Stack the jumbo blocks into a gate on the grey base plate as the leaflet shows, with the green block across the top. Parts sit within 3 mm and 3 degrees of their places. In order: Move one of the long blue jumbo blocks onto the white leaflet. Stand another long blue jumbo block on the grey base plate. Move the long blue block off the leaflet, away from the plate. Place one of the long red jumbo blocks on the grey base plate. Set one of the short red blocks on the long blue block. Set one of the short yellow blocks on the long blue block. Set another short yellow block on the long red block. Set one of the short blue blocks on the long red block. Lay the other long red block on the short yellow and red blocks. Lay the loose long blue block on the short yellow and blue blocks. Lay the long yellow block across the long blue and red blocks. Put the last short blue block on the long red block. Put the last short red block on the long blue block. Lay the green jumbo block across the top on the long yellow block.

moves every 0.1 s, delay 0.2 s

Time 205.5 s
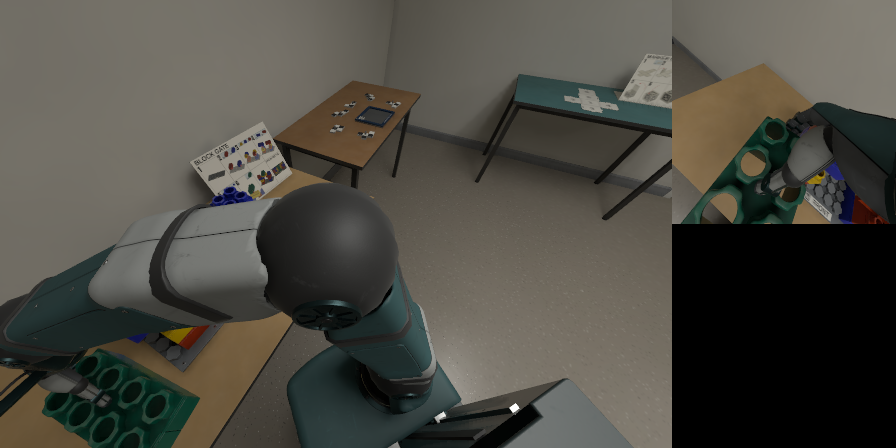C549 R394622263510596475407518532083t516498625i521596626m504597625e498536272

R504490498
hold
hold
hold
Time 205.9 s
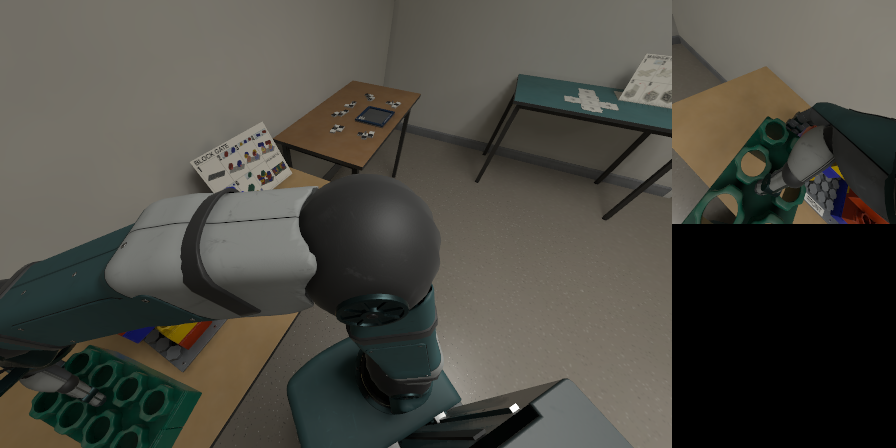C549 R397615262512596476406519530083t516498625i521596626m504597625e504534272

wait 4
B502500500
B508500498
R500499500 B519500495
B531500490
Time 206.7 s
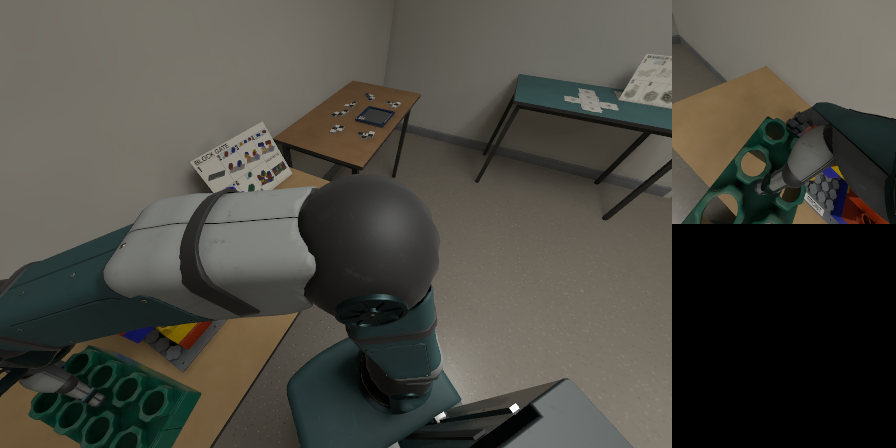C549 R397615262512596476406519530083t516498625i521596626m504597625e504534272

B542499487
B551499484
B558499483
B564499482
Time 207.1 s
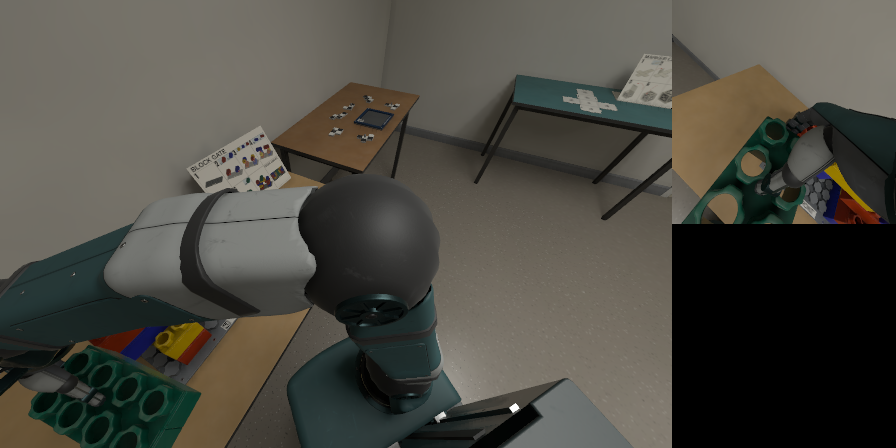C549 R397615263512596476406519530083t516498625i521596626m504597625e504534272

B568499481
Rt499514501 B569499481
B569499480
B566498480
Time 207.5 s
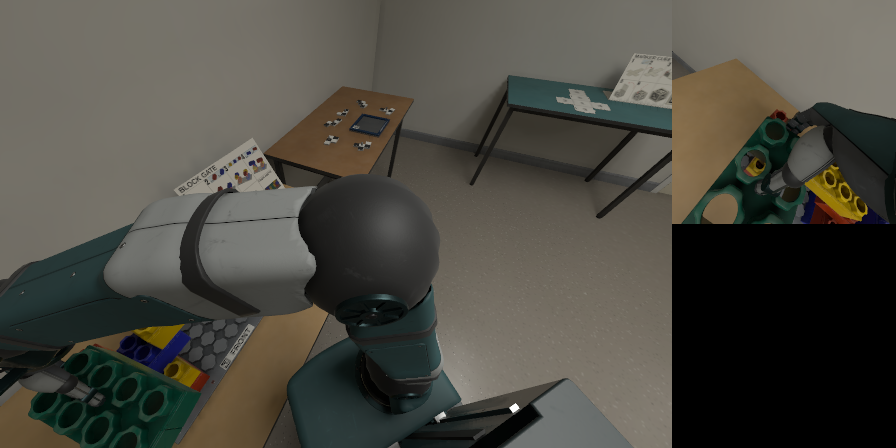C549 R397615262512596476406519530083t516498625i521596626m504597625e504534272

B561499482
R501499499t501515502 B555499486
B547499488
B537499490
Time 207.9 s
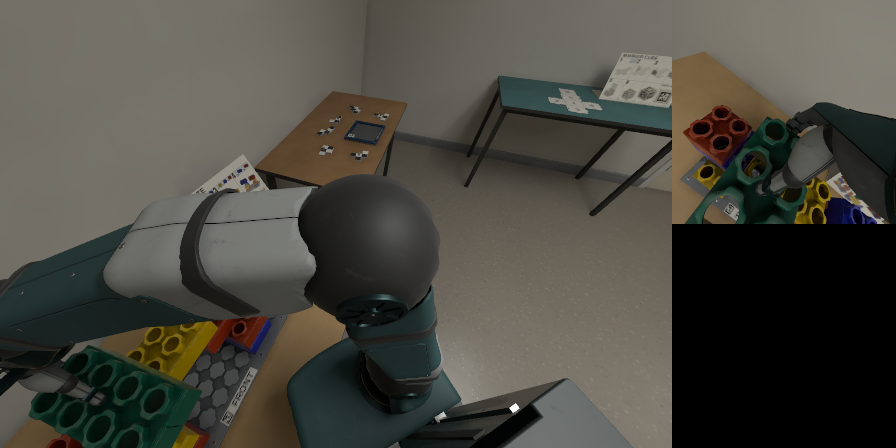C549 R397615262512596476406519530083t514498625i521596626m504597625e504534271

B525500494
B514500498
hold
hold
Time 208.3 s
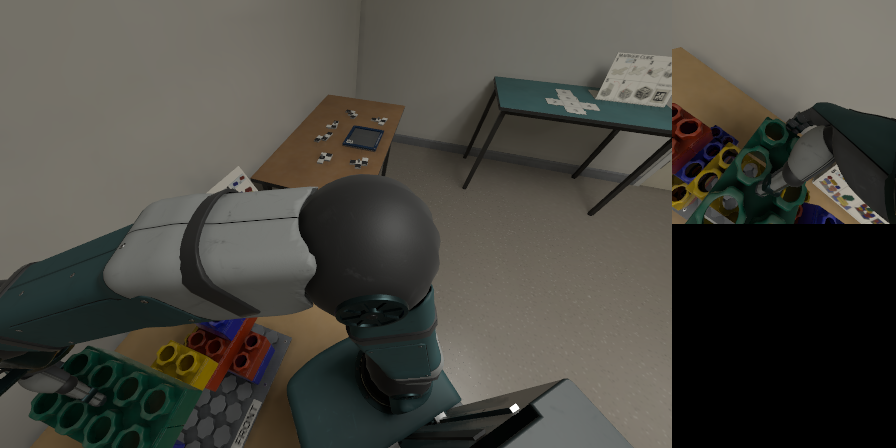C549 R397615262512596476406519530083t515498625i521596626m504597625e504534271

Rt502515501i499489501
hold
hold
R499509500499501499500
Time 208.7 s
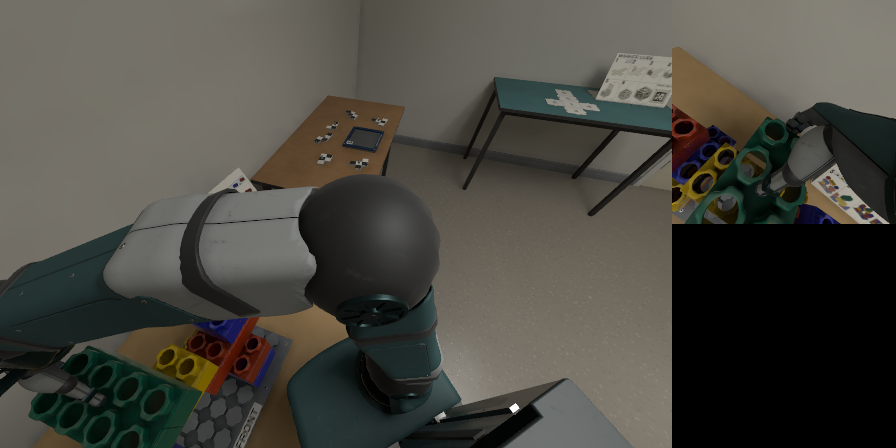C549 R397615262512596476406519530083t515498625i521596626m504597625e504534272

R499518500499502498500
R499518500
R500512500
R500508499
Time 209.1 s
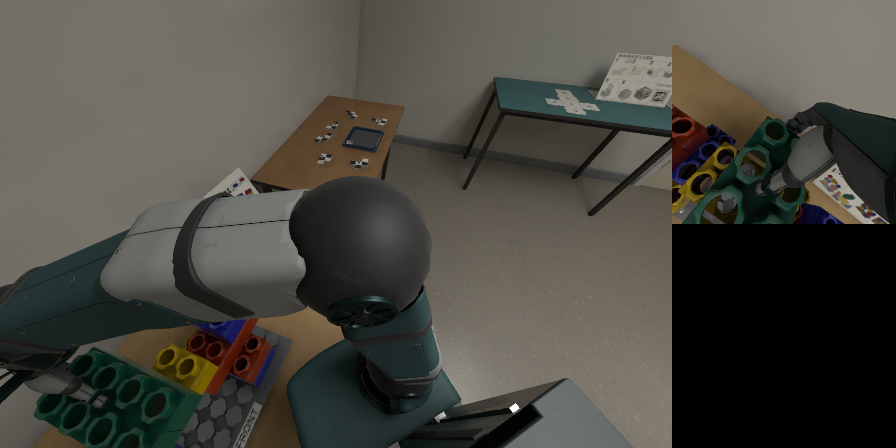C549 R396618262512596475407520531083t516498625i521596626m504597625e502534272

R500508500
R500509501500499499500
R500509502501499499500
R500508502501499498500
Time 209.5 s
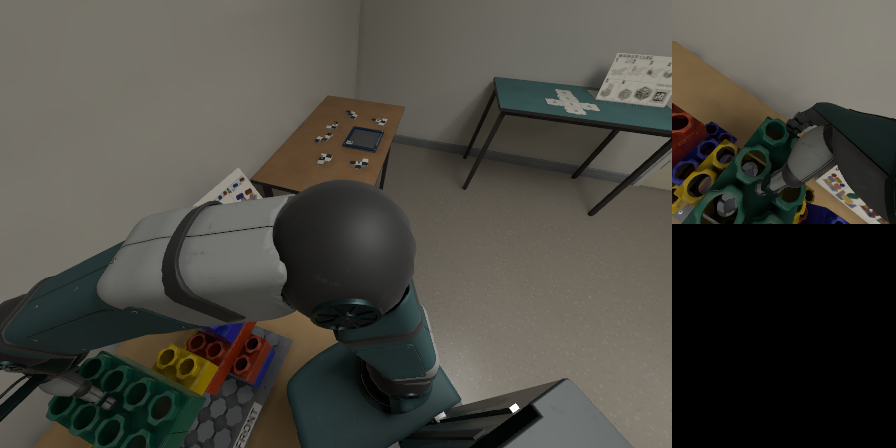C549 R396623262513596475407520531083t516498625i521596626m504597625e500535272

R500508502
R500505501500499499500
R501503501500499499500
hold
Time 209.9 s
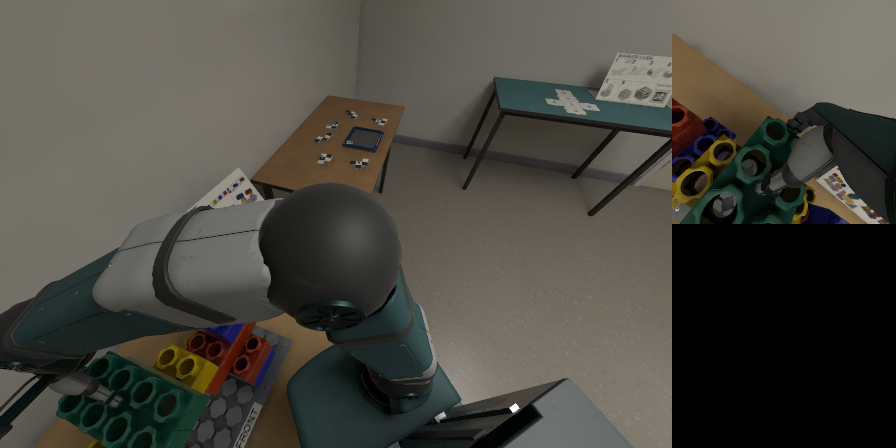C549 R396627263515596476407522530083t516498625i521596626m504597625e498536272

R500501500500500499500
R500501500
hold
R501501501500500500500t502511501i500492501m500495500
